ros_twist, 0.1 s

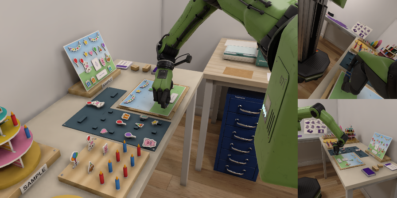R 360 -427 27, -7 13 -99, 8 99 12, 9, tips 18 29 107, 18 63 108, 6 44 65, -10 42 57. Base. Camera 230 346 522, 21 -84 -51, -97 -24 -1

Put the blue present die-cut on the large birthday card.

twist: {linear: {x: 0.008, y: 0.004, z: -0.027}, angular: {x: -0.07, y: -0.03, z: 0.00}}
gripper: {position: 0.000}
thumb: {thumb_x: 0.000, thumb_y: 0.000, thumb_z: 0.000}
index: {index_x: 0.000, index_y: 0.000, index_z: 0.000}
middle: {middle_x: 0.000, middle_y: 0.000, middle_z: 0.000}
ring: {ring_x: 0.000, ring_y: 0.000, ring_z: 0.000}
cmd_vel: {linear: {x: 0.000, y: 0.000}, angular: {z: 0.00}}
